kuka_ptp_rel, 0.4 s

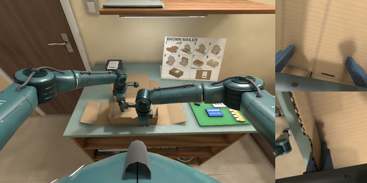R joints 75 16 -106 91 74 -70 -10, 418 -24 15, 3 1 -100, 100 0 3, 3. L joints 80 13 -109 60 87 -63 -40, 565 88 20, 9 -1 -100, -100 0 -9, 109. Torso joints 453. Base. Head 0 45. Camera 109 0 564, 71 0 -71, 0 -100 0

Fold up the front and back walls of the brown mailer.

R: PTP_REL {A1 -1.01, A2 -0.43, A3 -0.34, A4 -1.29, A5 -0.59, A6 0.76, A7 -0.46}
R: GRIP(0.0)
L: PTP_REL {A1 0.47, A2 -1.99, A3 3.30, A4 -9.64, A5 5.75, A6 -6.25, A7 -10.43}
L: GRIP(110.0)
